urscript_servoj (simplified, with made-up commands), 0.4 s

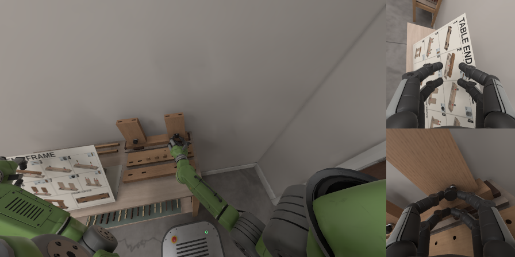R joints -34 -37 66 57 99 33 12, 584 11 926, 97 12 -20, -1 -84 -55, 19, tips 19 -17 146, 18 18 147, -18 5 143, -18 -6 143. L joints 50 -27 81 92 136 126 -94, 376 552 1131, 45 54 -71, 88 -13 46, 29, tips 18 23 147, 18 -23 147, -18 -23 147, -18 22 146. Torso joints 711. Base. Camera 108 -12 1556, 65 -12 -75, -17 -98 0
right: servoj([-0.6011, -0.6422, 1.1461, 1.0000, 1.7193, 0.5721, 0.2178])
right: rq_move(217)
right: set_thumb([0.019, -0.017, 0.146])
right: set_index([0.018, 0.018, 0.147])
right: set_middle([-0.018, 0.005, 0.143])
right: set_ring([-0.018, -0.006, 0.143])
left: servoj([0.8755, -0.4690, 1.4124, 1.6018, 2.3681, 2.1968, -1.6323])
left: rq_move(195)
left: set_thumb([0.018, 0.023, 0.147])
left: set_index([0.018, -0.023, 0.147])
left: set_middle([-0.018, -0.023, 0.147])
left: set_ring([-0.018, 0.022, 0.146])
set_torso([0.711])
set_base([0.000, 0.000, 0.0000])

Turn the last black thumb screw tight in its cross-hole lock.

right: servoj([-0.5452, -0.3957, 0.5627, 1.3988, 1.5323, 0.3718, 1.3389])
right: rq_move(248)
right: set_thumb([0.019, -0.002, 0.140])
right: set_index([0.017, -0.003, 0.139])
right: set_middle([-0.018, -0.004, 0.139])
right: set_ring([-0.018, 0.002, 0.139])
left: servoj([0.8746, -0.4698, 1.4124, 1.6029, 2.3674, 2.1965, -1.6319])
left: set_middle([-0.018, -0.022, 0.147])
set_base([0.000, 0.000, -0.0004])
